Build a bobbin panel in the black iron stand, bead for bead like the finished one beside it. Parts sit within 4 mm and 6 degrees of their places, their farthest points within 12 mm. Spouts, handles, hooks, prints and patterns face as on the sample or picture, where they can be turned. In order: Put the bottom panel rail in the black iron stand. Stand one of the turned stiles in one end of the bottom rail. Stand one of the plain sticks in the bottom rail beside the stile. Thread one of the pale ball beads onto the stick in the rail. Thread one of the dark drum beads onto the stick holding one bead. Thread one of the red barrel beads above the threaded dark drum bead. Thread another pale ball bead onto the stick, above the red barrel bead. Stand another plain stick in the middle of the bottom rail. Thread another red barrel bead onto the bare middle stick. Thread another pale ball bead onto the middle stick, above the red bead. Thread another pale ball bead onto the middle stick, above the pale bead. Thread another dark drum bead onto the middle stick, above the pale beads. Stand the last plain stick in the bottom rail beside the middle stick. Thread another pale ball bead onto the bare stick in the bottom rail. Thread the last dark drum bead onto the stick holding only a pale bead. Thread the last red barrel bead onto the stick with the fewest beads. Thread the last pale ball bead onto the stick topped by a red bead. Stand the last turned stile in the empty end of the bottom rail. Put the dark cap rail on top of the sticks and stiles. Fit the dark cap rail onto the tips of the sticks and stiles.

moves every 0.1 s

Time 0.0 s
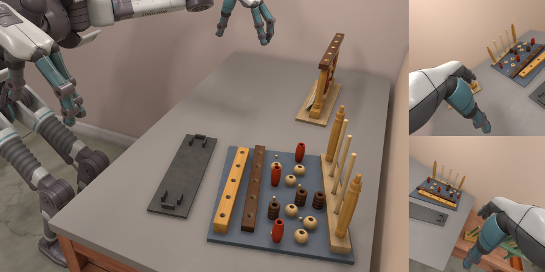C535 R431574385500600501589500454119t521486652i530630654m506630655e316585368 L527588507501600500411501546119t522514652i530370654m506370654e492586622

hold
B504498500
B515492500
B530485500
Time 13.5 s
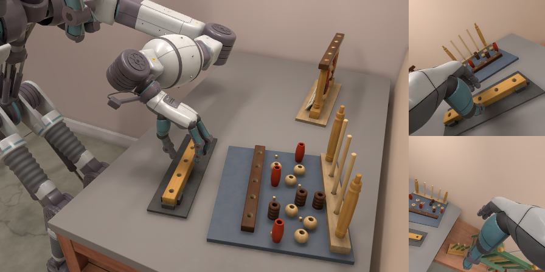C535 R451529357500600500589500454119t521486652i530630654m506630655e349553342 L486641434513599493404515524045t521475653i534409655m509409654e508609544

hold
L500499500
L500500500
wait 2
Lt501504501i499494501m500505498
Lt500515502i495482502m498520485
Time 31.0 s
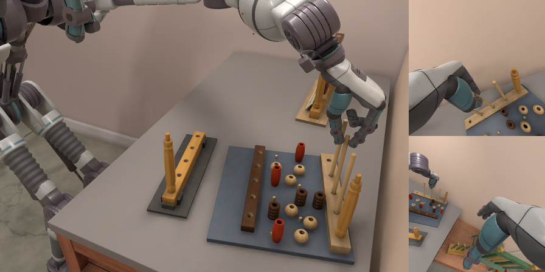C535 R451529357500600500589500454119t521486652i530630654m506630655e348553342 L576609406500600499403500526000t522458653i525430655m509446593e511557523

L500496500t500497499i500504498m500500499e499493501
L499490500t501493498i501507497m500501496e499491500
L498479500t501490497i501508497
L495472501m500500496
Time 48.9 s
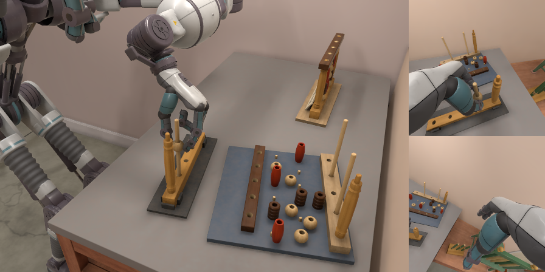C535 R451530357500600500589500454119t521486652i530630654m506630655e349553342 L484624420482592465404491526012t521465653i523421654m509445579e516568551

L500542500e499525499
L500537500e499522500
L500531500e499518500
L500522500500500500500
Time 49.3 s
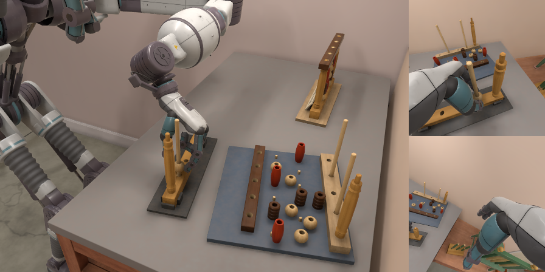C535 R451530357500600500589500454119t521486652i530630654m506630655e349554342 L484639420482592465404490526012t521465653i523421654m509445579e515577551

L500514500t501493499i501506499m500500499
L500507500t500498500i500502500m500500499
L500504500t500501500i500499500m500500501
Lm500500501
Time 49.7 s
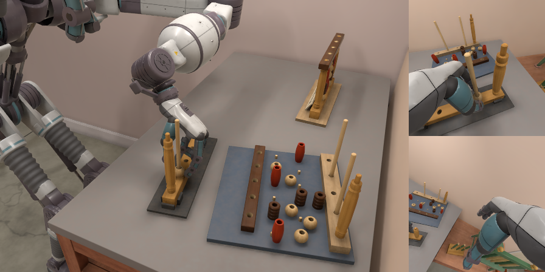C535 R451529357500600500589500454119t521486652i530630654m506630655e349554342 L484642420482592465404490526013t521466653i523420655m509445579e515580551

Lt500501500
Li500499500
Lt500503500i499497500
Lt500506500i499493500m500501504
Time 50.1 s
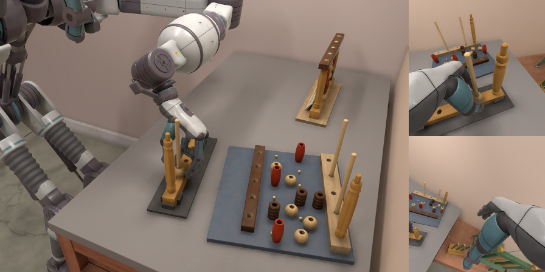C535 R451530357500600500589500454119t521486652i530630654m506630655e349554342 L484642420482592465404490526016t521468653i523419655m509445580e515580551

Lt500505500m500500507
Lt501502500m500501509
L500499501m499500507
L501496502i500499500m499501504
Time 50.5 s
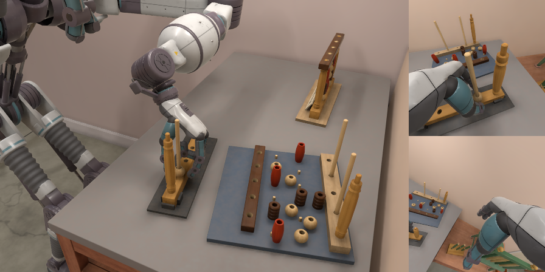C535 R451530357500600500589500454119t521486652i530630654m506630655e349554342 L484642420482592465404490526022t521472653i522412655m509446590e515580551

L502491505m500500503
L504483509m500500503
L507476513500499500500e501483514
L512473515500496500500e501479515
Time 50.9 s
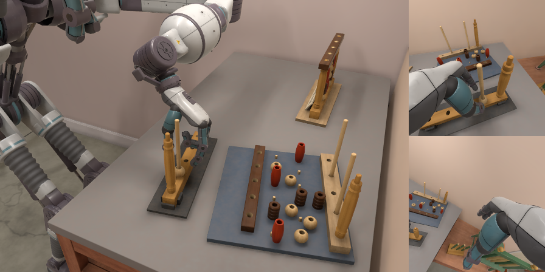C535 R451529357500600500589500454119t521486652i530630654m506630655e349554342 L486634424482592465403491524023t522472653i522412655m508446593e516576555

L519475516500491500500
L526481512501487500500
L531487508501484499500t500498500i500502500
L532492501501482499500t500497500i500503500
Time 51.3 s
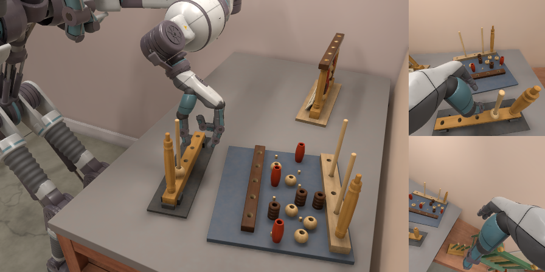C535 R451529357500600500589500454119t521486652i530630654m506630655e348554342 L498627429490592462401491505021t522471653i522413655m508446593e516571559

L531495496501481499500t500493499i500506499m500500497e500495483
L530497492502480499500t500499500i500501500m500499500e500494475
L528497490502480498500e500496473
L526499488502481498500e499499471
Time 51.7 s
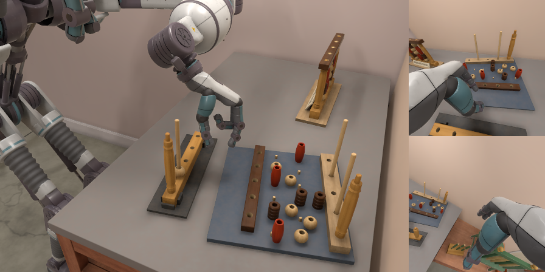C535 R451530357500600500589500454119t521486652i530630654m506630655e349554342 L509625427499593462402492481018t522468653i523415655m508446592e516570551

L525498486501481498500m500500501e498499469
L524499485501481498500t500501500e497500467
L523499485501481498500e496501467
L522499485501481499500e495501467
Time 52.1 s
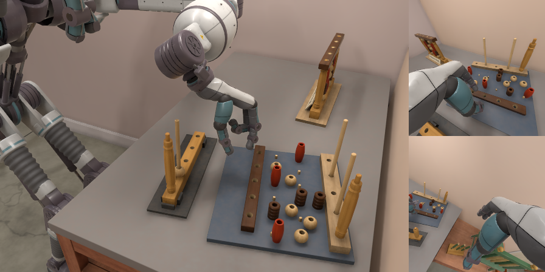C535 R451529357500600500589500454119t521486652i530630654m506630655e349553342 L521624420512593465412494452019t521470653i523414655m509446593e515570539

L522500485501481499500e494501466
L522500484501481498500e492502463
L523499483501481498500e491502463
L523499483501481498500e490502464
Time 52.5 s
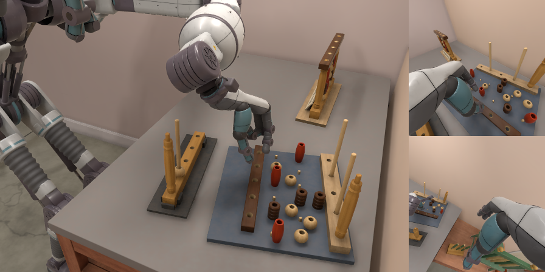C535 R451529357500600500589500454119t521486652i530630654m506630655e348553342 L530624415521593470426495433019t521470653i523414655m509446593e512570525

L523501483501481498500e489503464
L524500482501481498500e486502461
L525501482501481499500e484502459
L527502482501481498500e482502460
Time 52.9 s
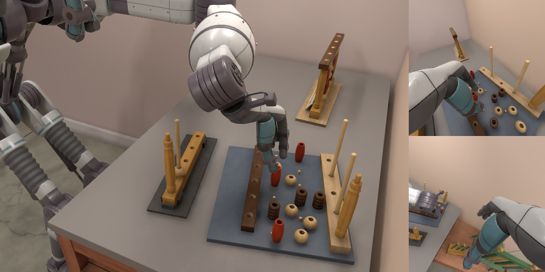C535 R451529357500600500589500454119t521486652i530630654m506630655e348553342 L542624407530593480450497413019t521470653i523414655m509446593e506571509

L528507481501481498500e478505455
L530510481500482498500e475506454
L529513482500484498500e472506453
L525519486500488498500
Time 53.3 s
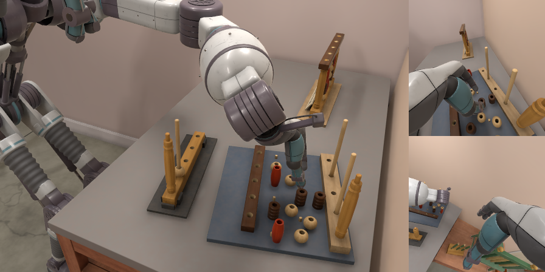C535 R451529357500600500589500454119t521486652i530630654m506630655e348553342 L552628401534593488471499404019t521470653i523414655m509446593e496574490

L520521490500492498500
L515517494500496498500
L508512497
L504507499
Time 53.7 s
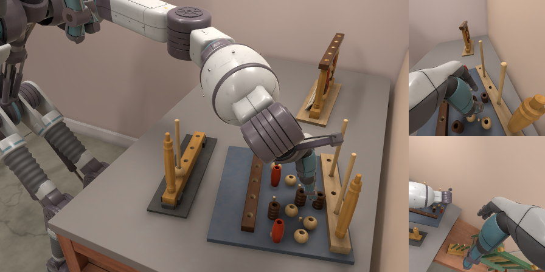C535 R451530357500600500589500454119t521486652i530630654m506630655e349553342 L559635398536593491479499402019t521470653i523414655m509446593e488577479

hold
hold
hold
hold
L502501501
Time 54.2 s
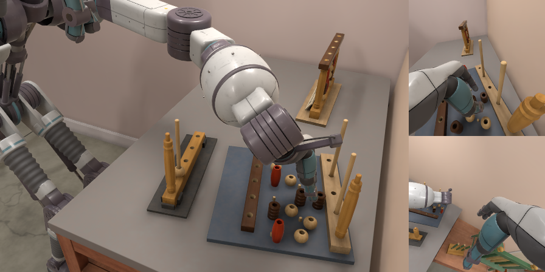C535 R451530357500600500589500454119t521486652i530630654m506630655e349553342 L559636398537592491478499402019t521470653i523414655m509446593e489578480

L505503503
L508508504
L511513504
L510516502
